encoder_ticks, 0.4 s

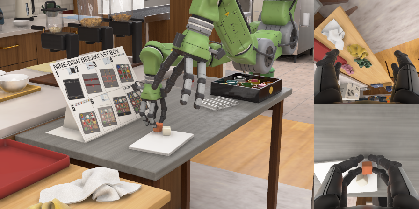R joints -31 14 33 48 141 116 -85, 508 56 43, 0 0 -100, -22 -98 0, 9, tips 18 -13 145, 18 11 144, -18 21 146, -18 -19 146. L joints 74 -10 79 66 127 154 2, 254 634 322, 27 26 -93, -69 72 0, 126, tips 18 74 147, 18 -74 147, -18 -74 147, -18 74 147. Torso joints 793. Base. Camera -78 1765 642, 30 -91 -28, -95 -32 0
1699,2206,2423,2590,3655,3366,1076,9,18,-13,145,18,11,144,-18,21,146,-18,-19,146,2893,1937,2944,2797,3497,3796,2071,126,18,74,147,18,-74,147,-18,-74,147,-18,74,147,793,0,0,2048

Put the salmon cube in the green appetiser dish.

1702,2173,2507,2610,3593,3473,1017,19,18,-17,147,18,18,147,-18,16,147,-18,-17,147,2893,1936,2944,2797,3497,3796,2070,126,18,74,147,18,-74,147,-18,-74,147,-18,74,147,793,0,0,2048
